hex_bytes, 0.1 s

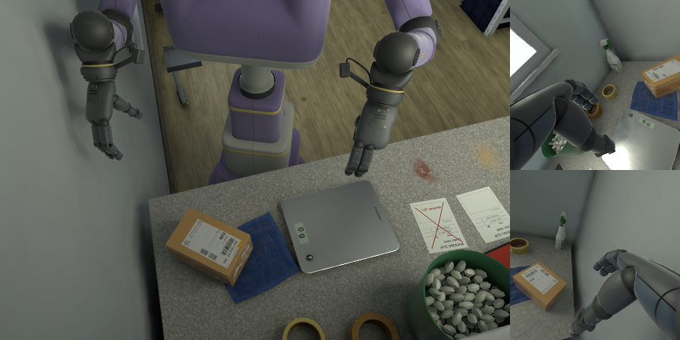R -286 632 479, 26 96 -6, -35 3 -94, 83, tips 17 -11 104, 26 92 107, 7 92 107. L 178 652 434, -7 100 2, 21 -1 98, 66, tips 17 -1 106, 26 -82 107, 7 -82 107. Camera 1001, -3 85 52, 100 4 0

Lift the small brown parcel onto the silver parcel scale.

8597E17E88138D286A00080080080080080080080080080086F7997E77FE85081B2E2800800800800800800800800800
